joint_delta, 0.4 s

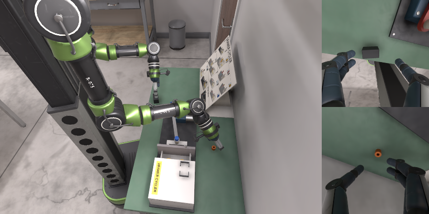R joints -6 -6 86 -50 -63 -75, 501 -264 65, 34 -3 -94, -23 97 -12, 52, tips 0 -35 145, 12 34 147, -12 33 146. L joints 0 -23 107 45 -93 79, 284 129 91, -3 -9 -100, -17 -98 10, 91, tips 0 55 145, 12 -53 147, -12 -54 147. Torso joints 824. Base. Camera 224 -687 901, 6 64 -76, 98 -18 -8

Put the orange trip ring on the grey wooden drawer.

R500500500499500500501t500500500i500500500m500500500 L550485490502509477501t500501500i500500500m500499500 B500500500
